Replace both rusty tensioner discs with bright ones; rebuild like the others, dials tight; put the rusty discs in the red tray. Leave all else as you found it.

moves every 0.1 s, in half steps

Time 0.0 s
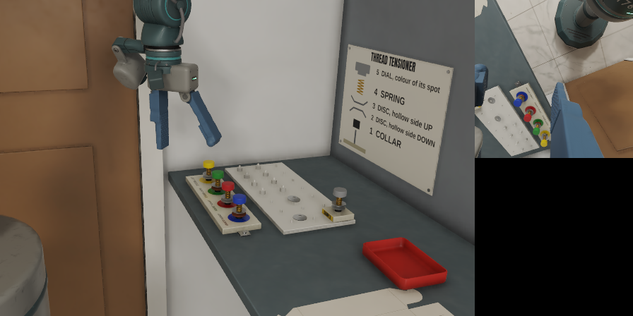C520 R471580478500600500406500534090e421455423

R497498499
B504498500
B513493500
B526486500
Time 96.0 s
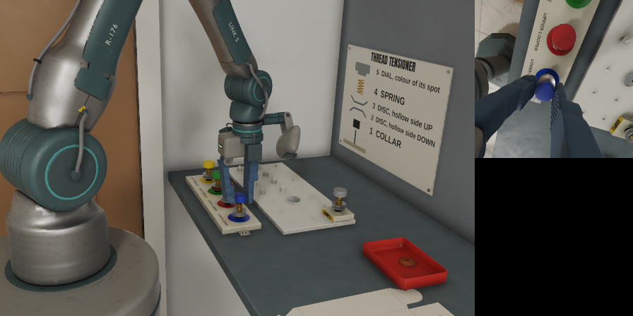C520 R510621508501600501596499529028e468482465

R499498487498610499500
R496498487500606500500
R494498490500590500500
R494498493498570500500
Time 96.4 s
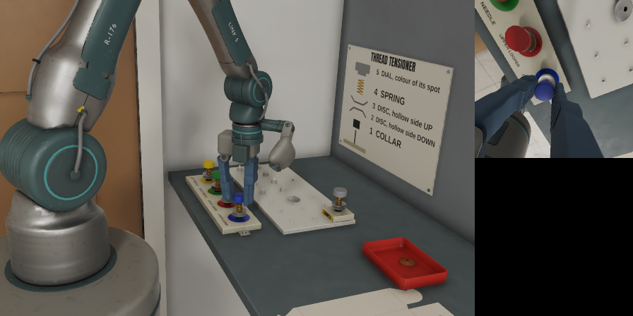C520 R510621506501600500591499459028e468481464

R494498496500540500500
R497498499500514500500
hold
hold
R498498501499500498510
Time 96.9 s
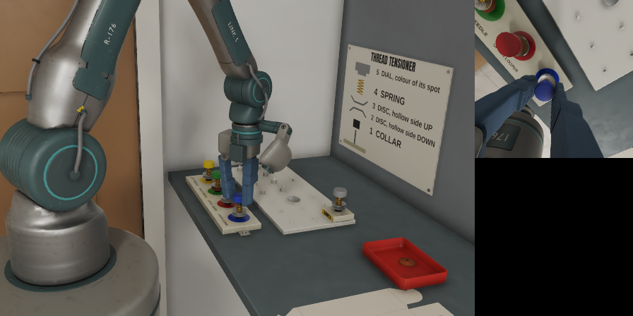C520 R510621505501600500586499449028e468481464

hold
hold
R496498500500498500500
hold
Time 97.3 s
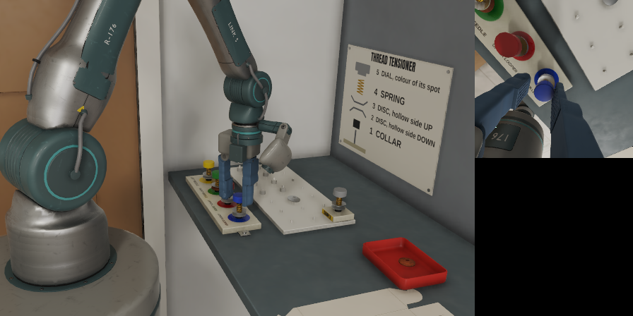C520 R510621505501600499586499448038e468481464

hold
R497496499
R502496496
R504496500500474500500
R504496507501430502500
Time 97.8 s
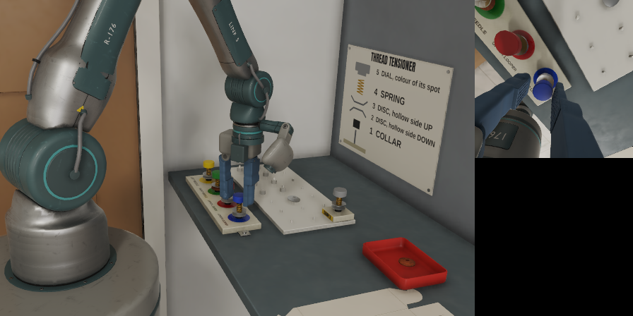C520 R511621505501600500589499455038e468481464

R503498514501400502500
R501498516501390502500
R496498517500388500500
R492496515500388500500
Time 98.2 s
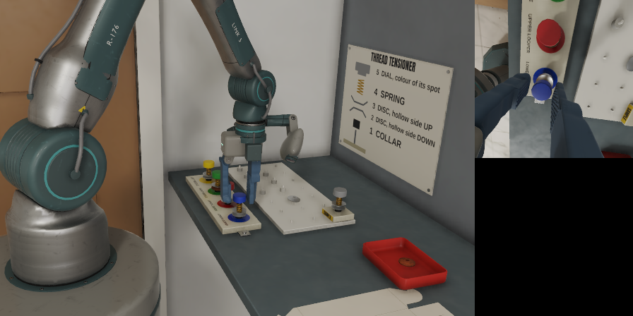C520 R511621509500600500595500531038e469482466

R487496513500388500500
R487498511502388501500
R483498509501388501500
R482498506500390500500
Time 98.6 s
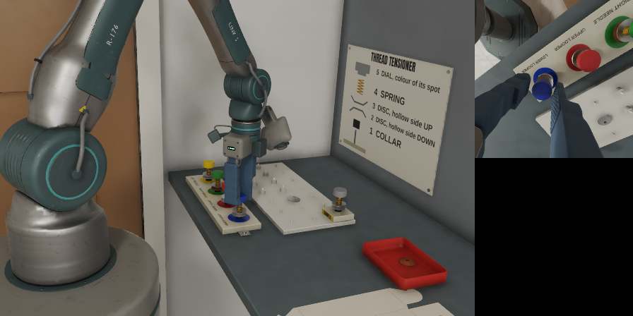C520 R509621511500600500541500591038e468482467

R481498502500390500500
R479498498502388500500
R480496494502388502500
R482496490500388502500
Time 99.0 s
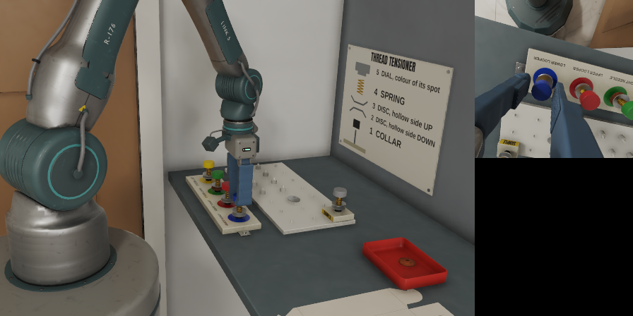C520 R505621511501600500460500592038e465481467

R485498489500390500500
R488498486500390500500
R489498483499388501500
R494498482500388500500
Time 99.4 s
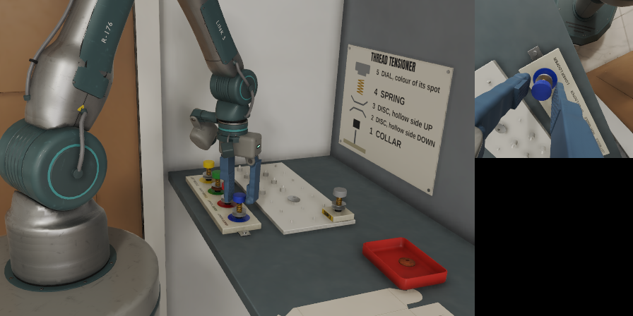C520 R502621509501600500405501532038e464480465

R498498482500388500500
R500498480500388502500
R504498482500390502500
R507498485500390500500
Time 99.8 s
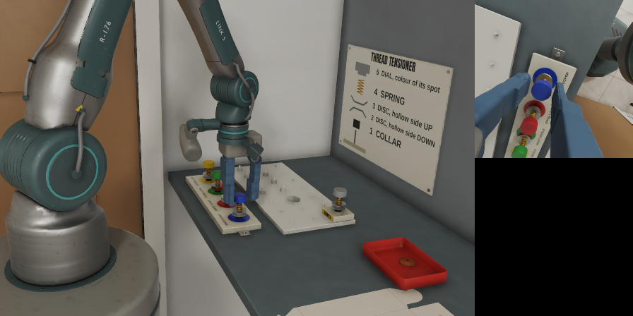C520 R503621505500600501412500452038e464480463

R509498487498388499500
R512498489498388499500
R514498492500388500500
R515498495500388500500
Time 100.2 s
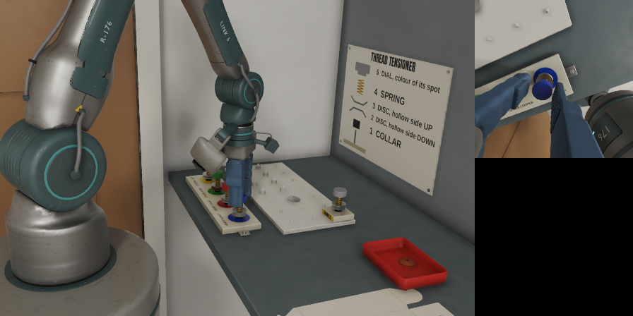C520 R506621503500600500477500403038e465480462

R516496498500388500500
R516496504500388500500
R511498504500414500500
R504498502499458497500
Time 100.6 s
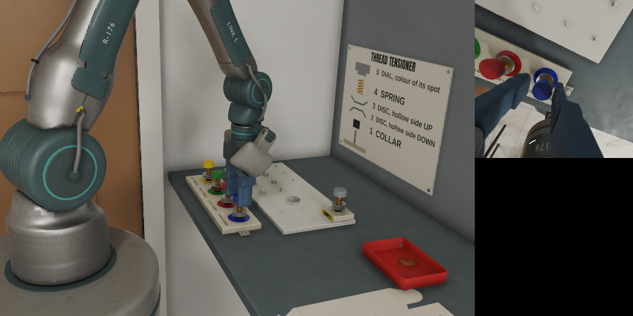C520 R509621503500600500551500414038e468481463

hold
hold
hold
R496498502
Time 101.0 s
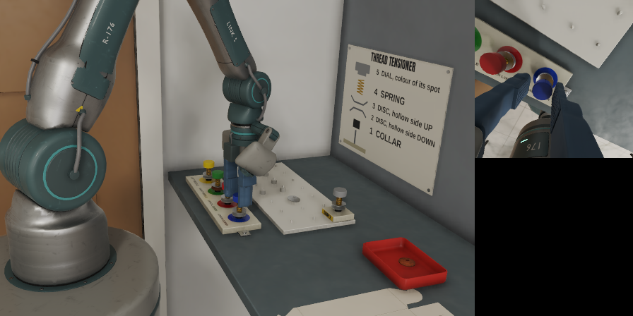C520 R509621503501600500555499416038e467481463

R494498506500500500462
hold
hold
hold
